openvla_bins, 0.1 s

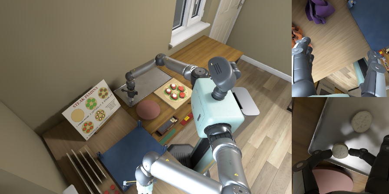R -130 30 1537, -1 62 78, 21 -77 61, 34, tips 0 -26 129, 23 96 135, 0 25 130, -23 97 134. L -5 457 819, -1 64 77, -3 -77 64, 126, tips 0 76 145, 23 -74 147, 0 -74 147, -23 -74 147. Base. Camera 1216, 1 -64 -77

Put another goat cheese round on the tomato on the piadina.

131 121 119 128 129 129 63 128 128 128 128 128 128 128 128 128 128 128 128 128 128 128 128 128 128 255 128 128 128 128 128 128 128 128 128 128 128 128 128 128 128
